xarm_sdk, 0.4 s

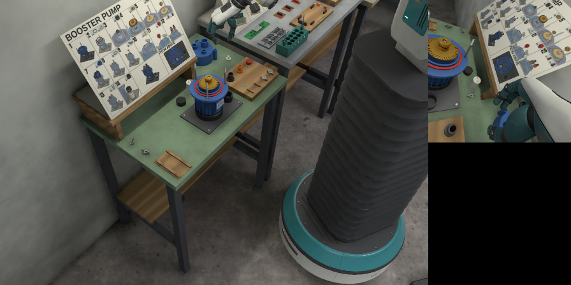R 415 -475 970, 0 0 -100, 98 -20 0, 34, tips 15 22 124, 24 72 126, 6 71 125, -10 40 66, -21 39 59. Base. Camera 927 660 1898, -25 -58 -77, -92 39 0
arm.set_servo_cartesian([414.8, -475.4, 969.8, 179.8, 0.0, 78.2])
arm.set_gripper_position(303)
arm.move_thumb(14.5, 22.3, 124.4)
arm.move_index(24.1, 71.8, 125.6)
arm.move_middle(5.8, 71.4, 125.4)
arm.move_ring(-9.6, 40.2, 65.5)
arm.move_little(-21.4, 39.4, 59.4)
base.move(0.0, 0.0, 0.0)

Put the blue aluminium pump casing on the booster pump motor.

arm.set_servo_cartesian([415.9, -474.7, 969.9, 179.8, 0.0, 78.2])
arm.move_thumb(14.2, 22.3, 124.0)
arm.move_index(24.1, 71.7, 125.6)
arm.move_middle(5.7, 71.8, 125.5)
arm.move_ring(-9.6, 40.2, 65.6)
arm.move_little(-21.0, 39.5, 59.5)
base.move(-16.6, -7.7, 0.6)
